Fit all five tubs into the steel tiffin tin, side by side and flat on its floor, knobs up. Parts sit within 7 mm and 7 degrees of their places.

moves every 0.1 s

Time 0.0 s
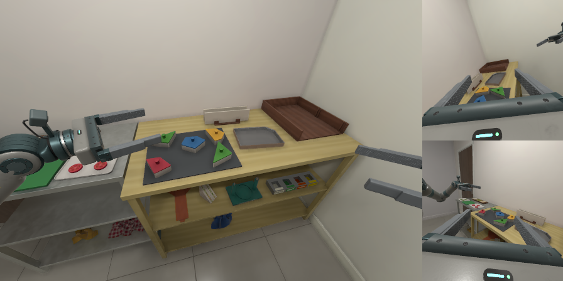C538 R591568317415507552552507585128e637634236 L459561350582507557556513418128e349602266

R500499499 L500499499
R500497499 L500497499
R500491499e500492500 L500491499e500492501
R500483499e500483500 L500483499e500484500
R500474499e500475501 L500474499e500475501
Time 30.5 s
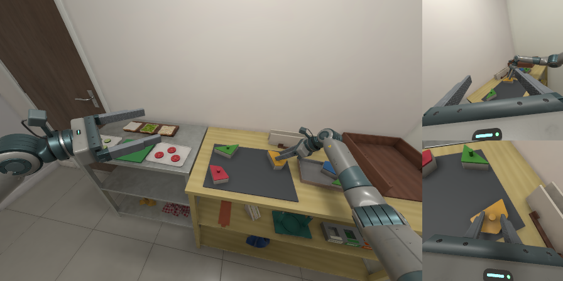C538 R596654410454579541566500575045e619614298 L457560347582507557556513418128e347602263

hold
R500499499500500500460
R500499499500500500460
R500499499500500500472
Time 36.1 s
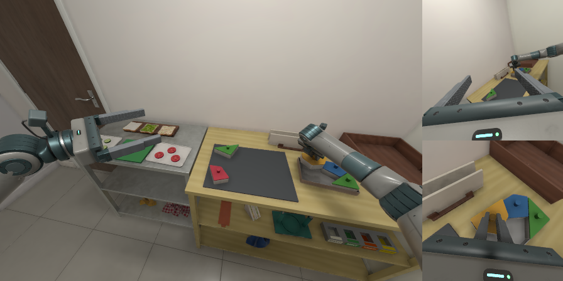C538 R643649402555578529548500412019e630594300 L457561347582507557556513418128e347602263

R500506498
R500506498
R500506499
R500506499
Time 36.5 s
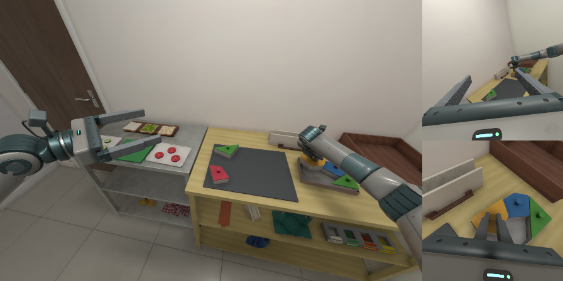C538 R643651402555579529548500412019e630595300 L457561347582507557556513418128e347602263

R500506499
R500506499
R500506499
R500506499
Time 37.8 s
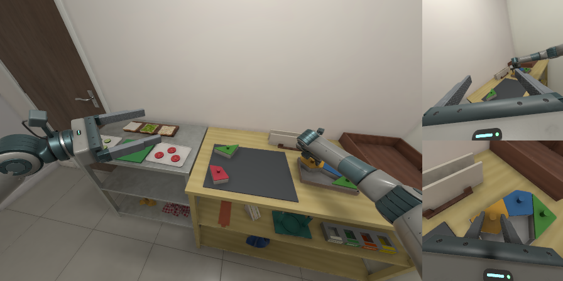C538 R643656402555579529548499412045e629597300 L457561347582507557556513418128e347602263

R500495498
R500489498
R499478499
R496464499500499500500
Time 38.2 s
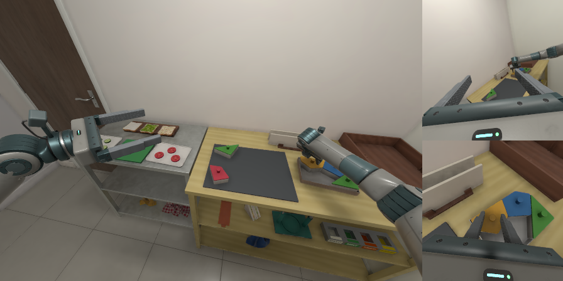C538 R643652402555579529548500412045e630596300 L457561347582507557556513418128e347602263

R488455498500496500500
R475452495500492500500
R460460493500487500500
R445472491500483500500
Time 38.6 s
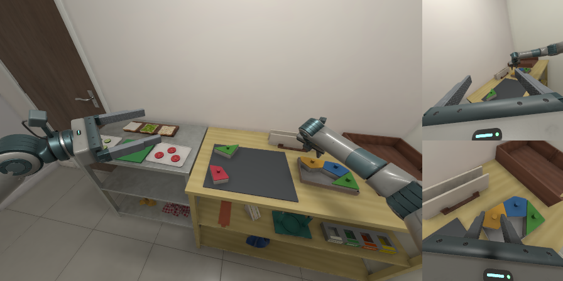C538 R635639401552578534555500417045e632592300 L457561347582507557556513418128e347602263

R434485490500480500500
R428493489499478500500
R426497489499477500500
R424498488499477501500
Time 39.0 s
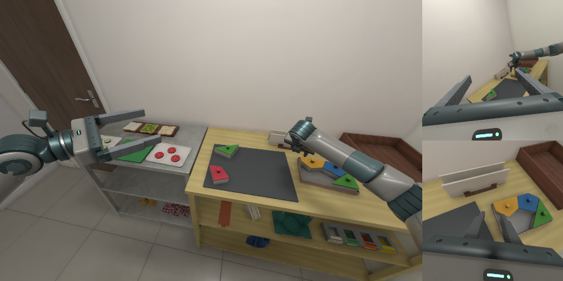C538 R616636399544578543571499429045e633593299 L457561347582507557556513418128e347602263

R424499488500477501500
R423499488500477501500
R423500488500477501500e488506509
R423500487500477500500e486505511
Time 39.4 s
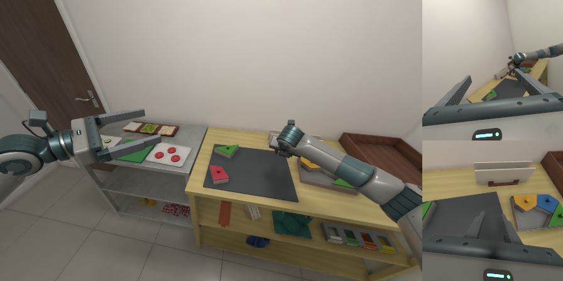C538 R590636395531579554587499451045e630595300 L457561347582507557556513418128e347602263

R423499487500477500500
R423499487500476500500
R423499487500476501500
R423499486500477501500
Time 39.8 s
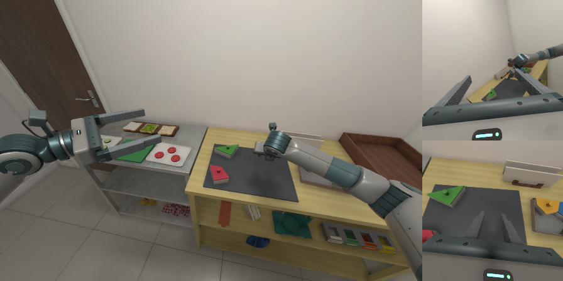C538 R566636391516579560597499474045e625596304 L457561347582507557556513418128e347602263

R423499486500477501500
R422499486500477501500
R423500486500476500500e472503518
R422502485500476500500e471503518
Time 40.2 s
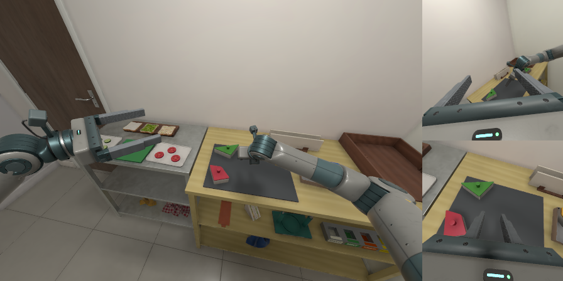C538 R542636387501579562600499498045e618599309 L457561347582507557556513418128e347602263

R424505485500477500500e470504517
R426510485500478501500e469507515
R434514486499480501500
R444517488499483501500
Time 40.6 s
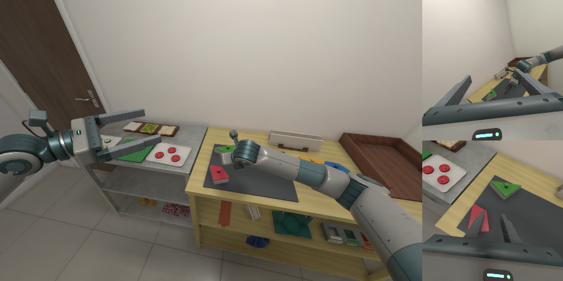C538 R520640384487579560598500521045e608600314 L457561347582507557556513418128e348602263

R459515491500487501500
R475512494
R488507496500495500500
hold
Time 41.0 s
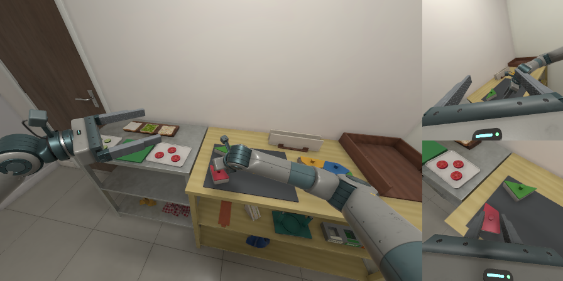C538 R512644382482579559595500530045e604603315 L457561347582507557556513418128e348602263

hold
hold
hold
R500504501
R500510503
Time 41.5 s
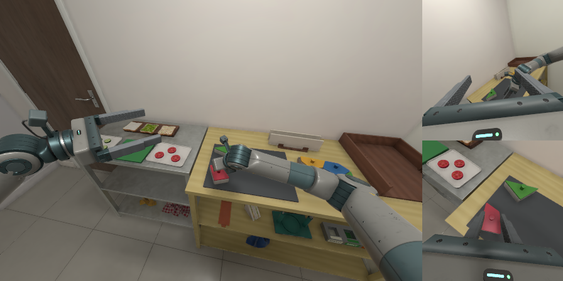C538 R511644382481579558595500531045e603603315 L457561347582507557556513418128e348602263

R499517505
R498521506
R498522506
R498520505
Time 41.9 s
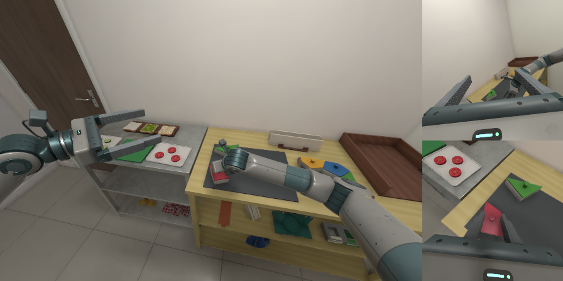C538 R511650384481579558595500531045e602606314 L457561347582507557556513418128e348602263

R499515504
R500510502
hold
hold
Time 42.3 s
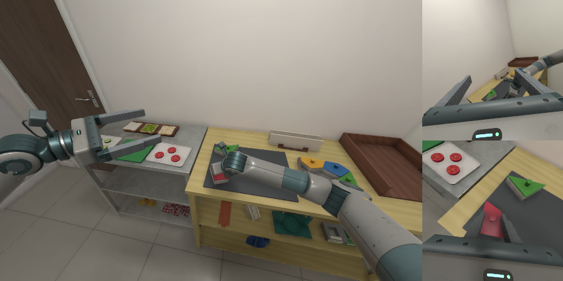C538 R510654385481579558595500531045e601608314 L457561347582507557556513418128e348602263

hold
hold
R501499499501500501460
R501499499501500501460
R501499499500500500472
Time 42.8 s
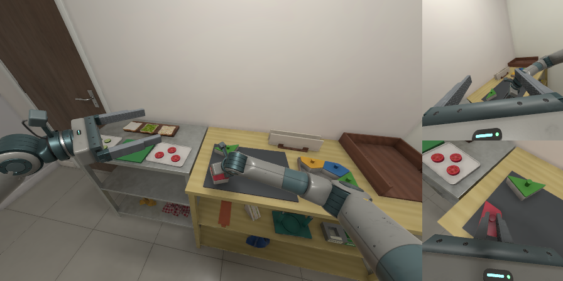C538 R510654385481579558595500531020e601608313 L457561347582507557556513418128e348602263

R501499499500500500500
R501496499
R501489499
R503477499
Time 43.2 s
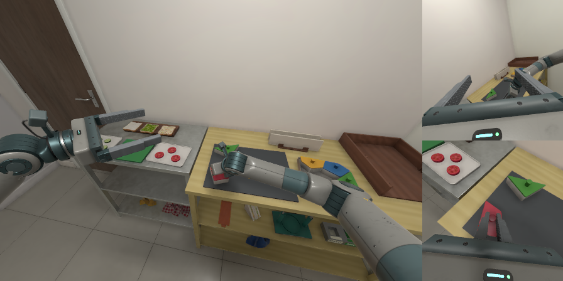C538 R510654385481579558595500531019e601608313 L457561347582507557556513418128e348602263

R508462499
R519453498e518471507
R534450498500498500500e531468501
R549457498e544470491
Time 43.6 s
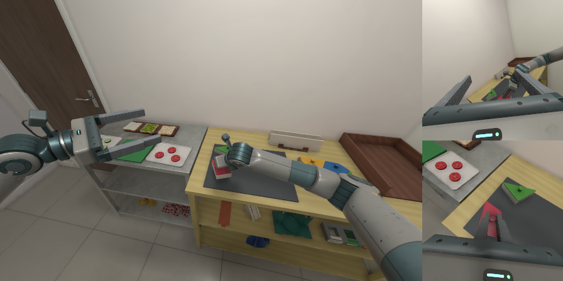C538 R512640390481579559595500531019e603599320 L455559352582507557556513418128e345600268

R561470498499497500500
R568483497499496500500
R572492497500496500500
R573497497500496500500
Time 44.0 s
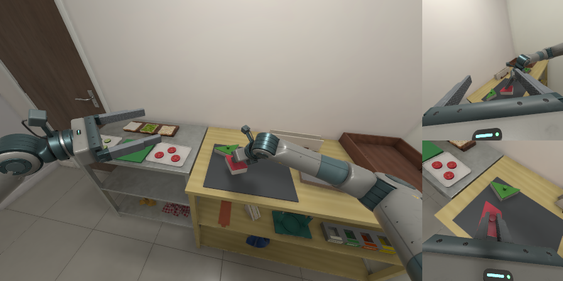C538 R533634385479579557594500535019e622594308 L457561347582507557556513418128e347602263

R574498497500496500500e554485458
R574498498500496500500e551481458
R574498498500496500500
R574499498500496500500
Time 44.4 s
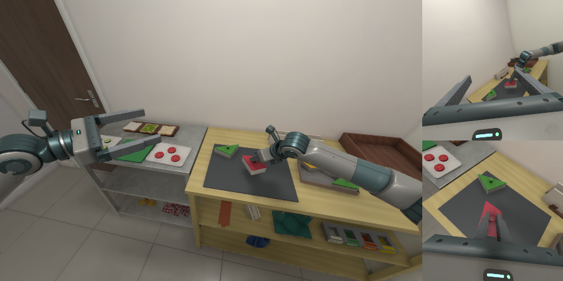C538 R555634384476579556592500539019e638589295 L457561347582507557556513418128e347602263

R574499498
R574499498501497500500
R574499497501497500500
R574499497501496500500
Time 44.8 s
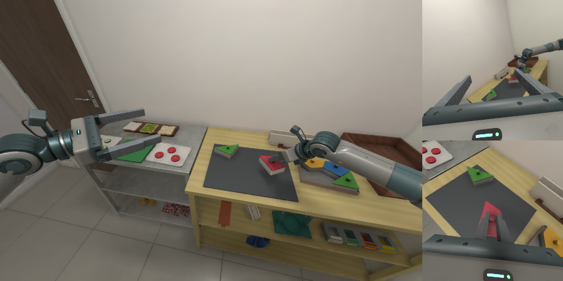C538 R578634384474579555591500542019e650584281 L457560347582507557556513418128e347602263

R574499497500496499500e524481465
R574499497500496499500
R573499498500496499500
R573498498500496500500
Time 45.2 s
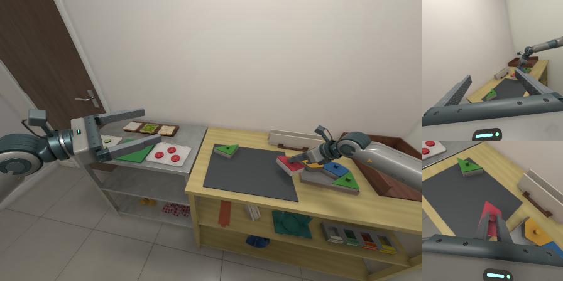C538 R600634383472579554589500546019e657579271 L457560347582507557556513418128e347602263

R573498498
R574500497500497500500
R574503497501497500500
R572507497501496499500
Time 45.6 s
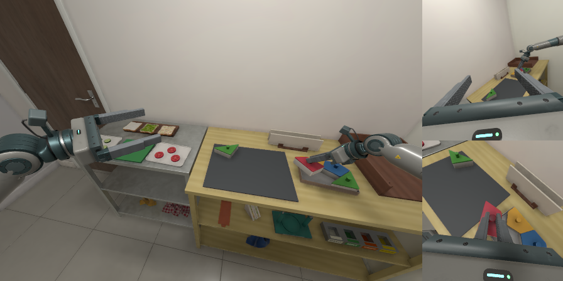C538 R623635383470579553587500549019e660577264 L457560347582507557556513418128e347602263

R570514497501496499500
R563518498
R553521498500497500500
R539520498
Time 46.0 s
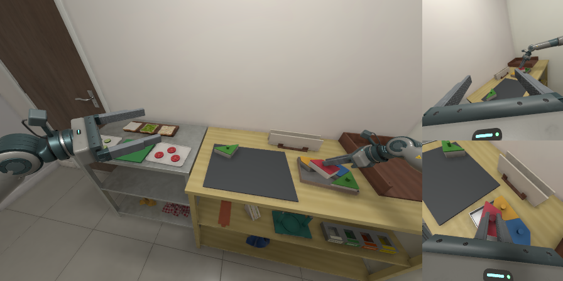C538 R643640383468579552585500552019e660578263 L457560347582507557556513418128e347602263

R524515499
R512509499
R504504499
hold
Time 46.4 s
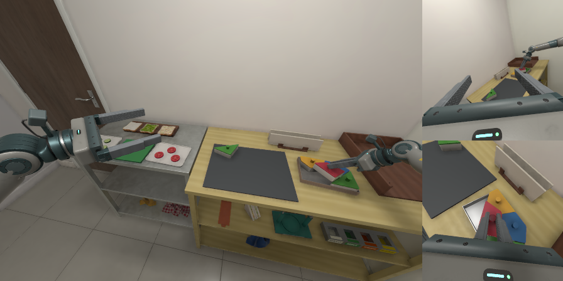C538 R649644383467579552585500553019e659580264 L457560347582507557556513418128e347602263

hold
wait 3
R498498499
hold
hold
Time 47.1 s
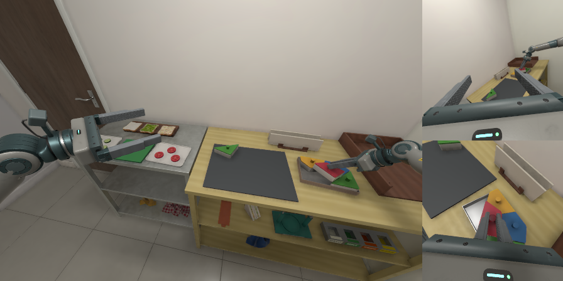C538 R649644383467579552585500553019e659580264 L457560347582507557556513418128e347602263

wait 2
R499499499
R499502500
R499504500
R498506500
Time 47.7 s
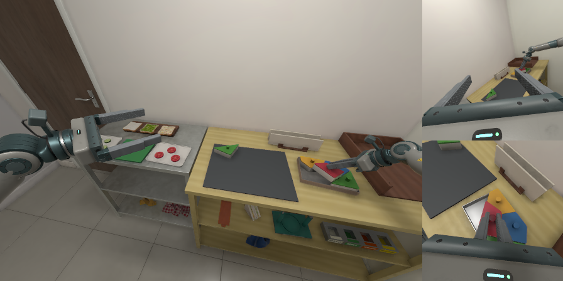C538 R649645383467579552585500553019e659581264 L457560347582507557556513418128e347602263

R499506499
R499506499
R499506499
R499506499
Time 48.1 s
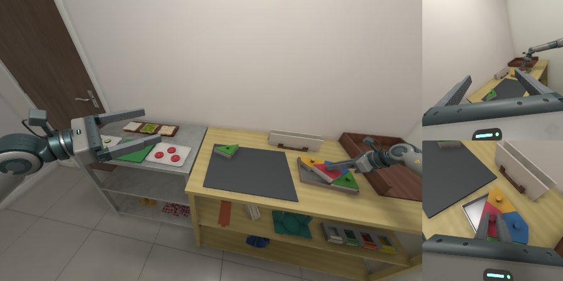C538 R649647383467579552585500553019e658582264 L457560347582507557556513418128e347602263

R499506499
R500506498
R500506498
R500506499
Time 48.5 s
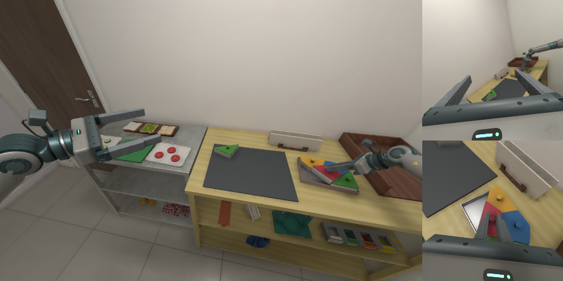C538 R649650383467579552585500553019e658583265 L457560347582507557556513418128e347602263

R499506499
R499506499
R499506499
R500506499
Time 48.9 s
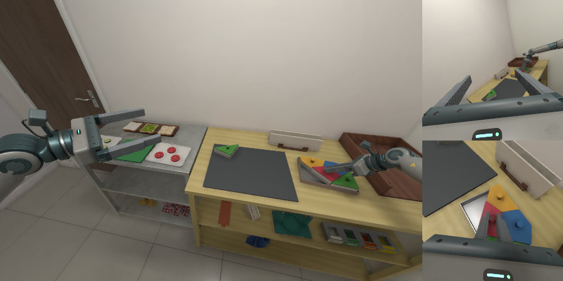C538 R649652383467579552585500553019e658584265 L457560347582507557556513418128e347602263

R500506499
R499506499
R499505499
hold
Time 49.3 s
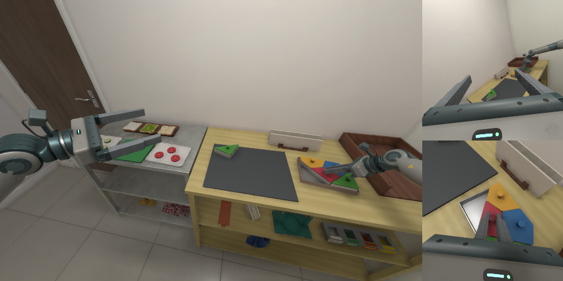C538 R649654383467579552585500553019e657585265 L457560347582507557556513418128e347602263

hold
hold
hold
R500500499500499500527
hold
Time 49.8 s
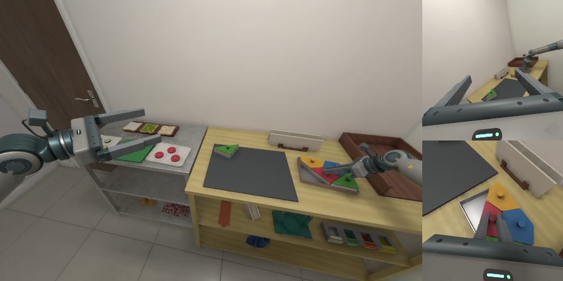C538 R649655383467579552584500554037e657585265 L457560347582507557556513418128e347602263

hold
hold
R499497499
R499492499
R499484499
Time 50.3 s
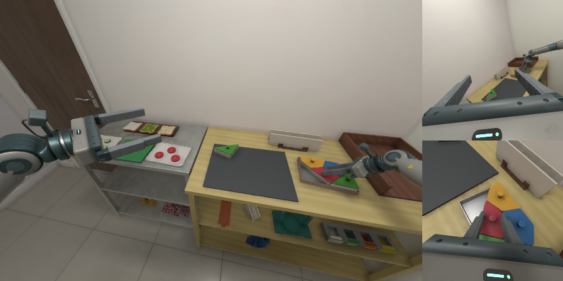C538 R649655383467579552584500554046e657585266 L457560347582507557556513418128e347602263

R497471500
R493459501
R481454506
R469455510500501500500e502481507
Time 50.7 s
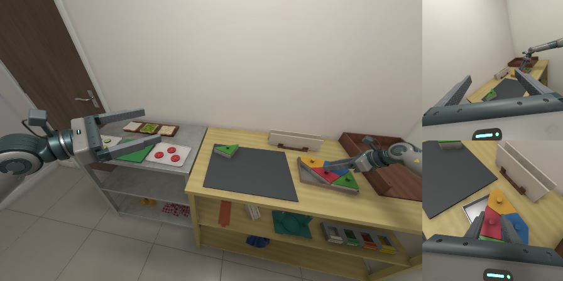C538 R647645384467579552584500554046e658581265 L457560347582507557556513418128e347602263

R453466516e497488514
R442478520
R434489523
R431495525501501500500
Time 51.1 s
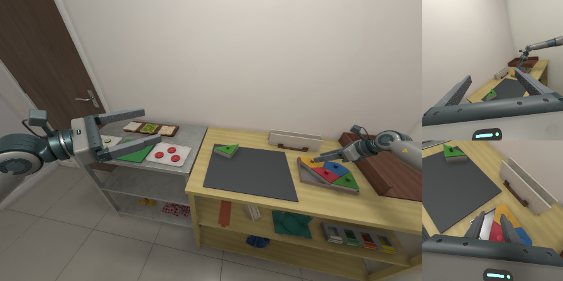C538 R634637388467579552585500553046e657578269 L457560347582507557556513418128e347602263

R429497526
R429498525
R428498525500501500500
R428498525
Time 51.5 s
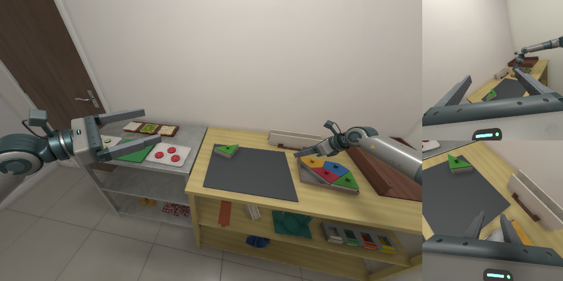C538 R610636397468579552585500552046e652581279 L457561347582507557556513418128e347602263

R428499525500501500500
R429499525
R429498525e467505541
R429498525501501500500
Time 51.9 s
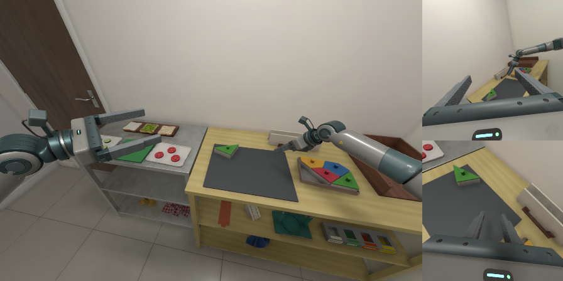C538 R589636405469579552586500552046e643583292 L457561347582507557556513418128e347602263

R429498525
R429497525
R429499525500501501500
R429499525
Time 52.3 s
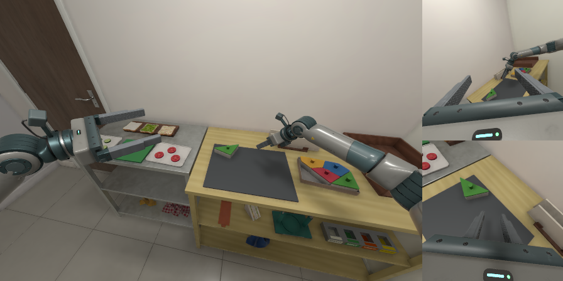C538 R567636413469579553586500551046e631584304 L457561347582507557556513418128e347602263

R429500525
R429502525501501500500
R431507524
R434512523
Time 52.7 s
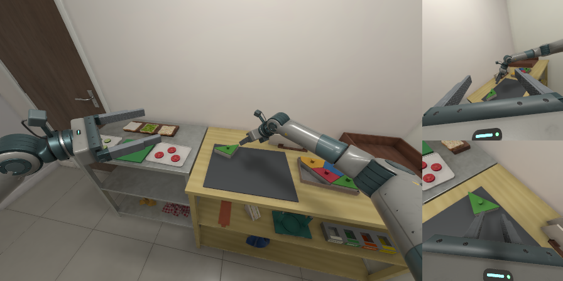C538 R545637422469579553586500550046e615586316 L457561347582507557556513418128e347602263

R443515520500501500500
R455515516
R471513510
R484509504501501500500
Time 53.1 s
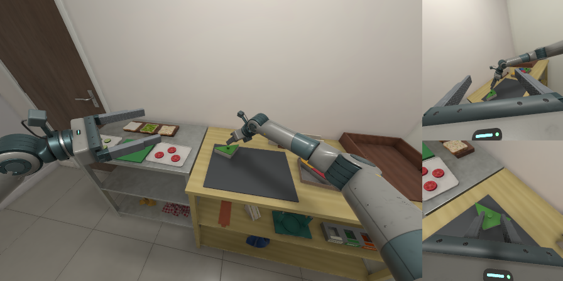C538 R529640432469579553587500550046e598587327 L455559352582507557556513418128e345600268

R494505501
hold
R500500499
hold
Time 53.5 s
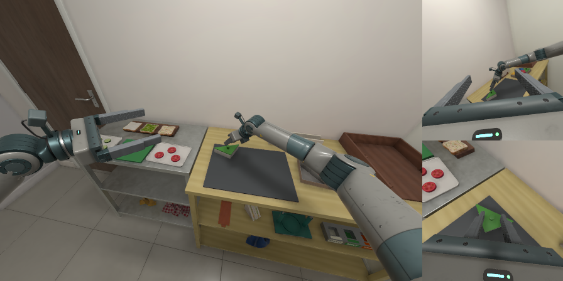C538 R528643428470579554587500549046e599589323 L457561347582507557556513418128e347602263

hold
hold
hold
R503499498
hold
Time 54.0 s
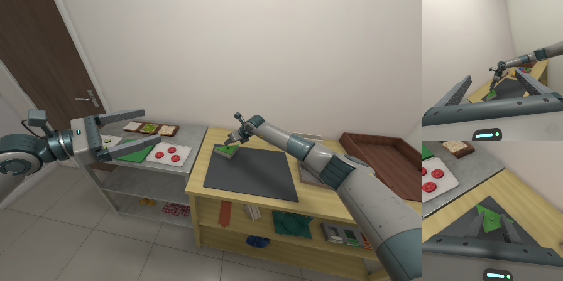C538 R528643428470579554587500549046e599589323 L457561347582507557556513418128e347602263

hold
hold
hold
R500504500
R499509502
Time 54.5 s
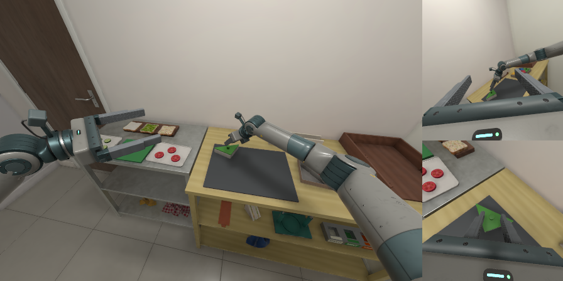C538 R528644428470579554587500549046e599589323 L457561347582507557556513418128e347602263

R497517504
R497521505
R496522505
R497519505
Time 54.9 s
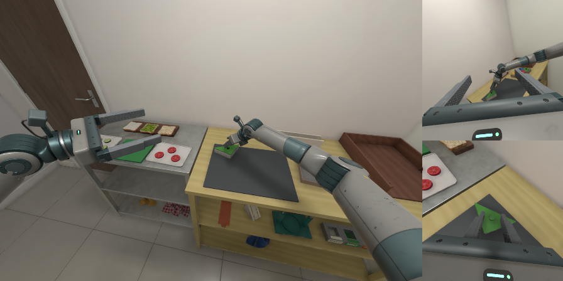C538 R527650430470579554587500549046e596592323 L457561347582507557556513418128e347602263

R498515503500500500500
R499510502
hold
hold
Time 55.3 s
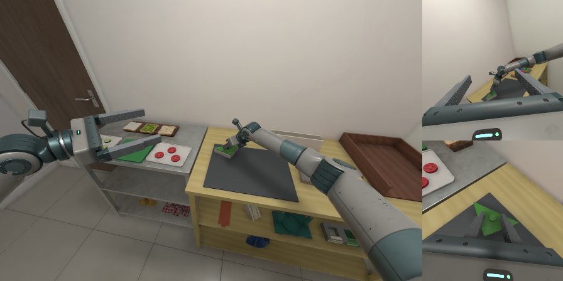C538 R526654431470579554587500549046e593594323 L457561347582507557556513418128e347602263

hold
hold
R501499499500500500460
R501499499500500500460
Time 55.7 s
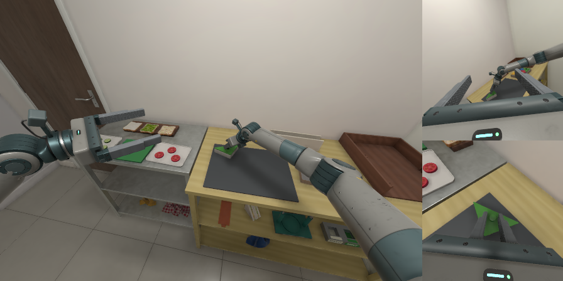C538 R526654431470579554587500549020e593594323 L457561347582507557556513418128e347602263

R501499499500500500469
hold
R501495499
R501489498
R503476497500501500500
